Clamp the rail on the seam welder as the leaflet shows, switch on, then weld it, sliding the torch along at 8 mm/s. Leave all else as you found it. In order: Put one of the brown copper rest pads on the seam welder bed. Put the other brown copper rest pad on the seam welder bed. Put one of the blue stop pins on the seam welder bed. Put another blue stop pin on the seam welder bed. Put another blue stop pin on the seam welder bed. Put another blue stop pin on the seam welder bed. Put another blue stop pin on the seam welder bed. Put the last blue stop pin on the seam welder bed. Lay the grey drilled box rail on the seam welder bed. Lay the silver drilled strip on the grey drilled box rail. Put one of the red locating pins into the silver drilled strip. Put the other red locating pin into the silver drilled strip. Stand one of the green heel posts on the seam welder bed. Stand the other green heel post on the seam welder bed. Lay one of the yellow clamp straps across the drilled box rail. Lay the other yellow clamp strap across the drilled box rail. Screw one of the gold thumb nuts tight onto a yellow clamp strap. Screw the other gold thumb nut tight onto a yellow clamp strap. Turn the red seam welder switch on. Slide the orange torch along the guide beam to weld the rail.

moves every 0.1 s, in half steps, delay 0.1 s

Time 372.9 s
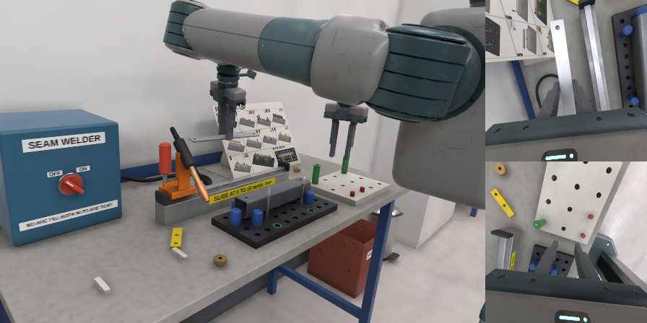C516 R585575530500600500581500442039e666500555 L494563531500598522564517425029e473486434

L602496398488498494500e484480475
L596510395489498492500e484486475
L591522393490496489500e481496474
L586536391492496488500e477508471
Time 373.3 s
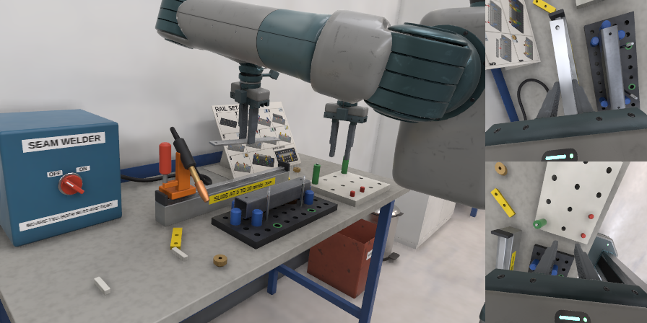C516 R585575530500600500582500442039e666500555 L510564515503599516565511425029e470482429

L581546391494494487500e476520472
L576556393494494487500e477530475
L569568399494494487500
L559574410495494489500
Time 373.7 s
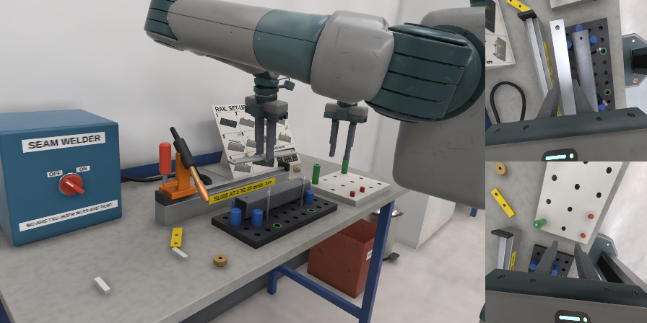C516 R585575530500600500581500442039e666500555 L522571500508599514568505427029e467484425

L545574432
L529566453499496494500
L516544473
hold
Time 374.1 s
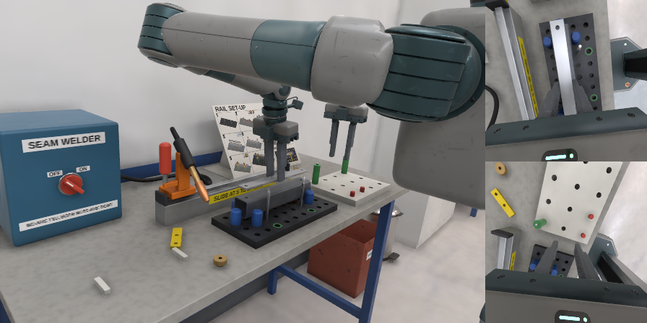C516 R585575530500600500581500442039e666500555 L529585489512598513570501429029e464493422

hold
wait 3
L499496498
L497496499
hold
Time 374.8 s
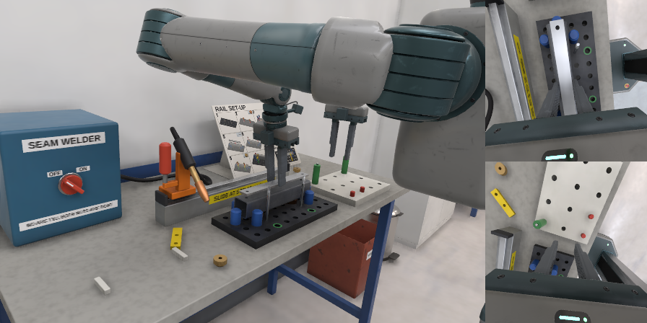C516 R585575530500600500581500442039e666500555 L529585489512598513570501429029e464494422

hold
hold
L501506497
L500514500
L500520500
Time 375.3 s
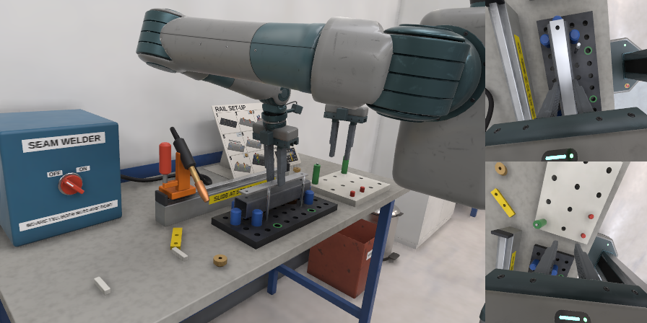C516 R585575530500600500581500442039e666500555 L529586489512598513570501429029e464494422

L500518500
hold
hold
hold
